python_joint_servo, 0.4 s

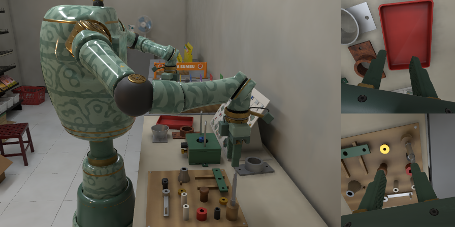R joints 58 60 -62 92 108 -107 -120, 456 -389 1018, -1 1 -100, 4 -100 -1, 38. L joints 35 75 -53 130 97 -100 53, 307 330 1000, 1 0 -100, 49 87 0, 36. Torso joints 452. Base. Camera 242 -1132 1431, 4 94 -34, 100 -4 0
right.servo_j([1.014, 1.054, -1.075, 1.612, 1.888, -1.871, -2.095])
right.gripper.move(0.038)
left.servo_j([0.607, 1.307, -0.930, 2.264, 1.701, -1.738, 0.918])
left.gripper.move(0.036)
torso.move(0.452)
base.move(0.000, 0.000, 0.000)

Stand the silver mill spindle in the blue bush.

right.servo_j([1.014, 1.074, -1.056, 1.562, 1.889, -1.859, -2.133])
left.servo_j([0.607, 1.307, -0.930, 2.264, 1.701, -1.739, 0.918])
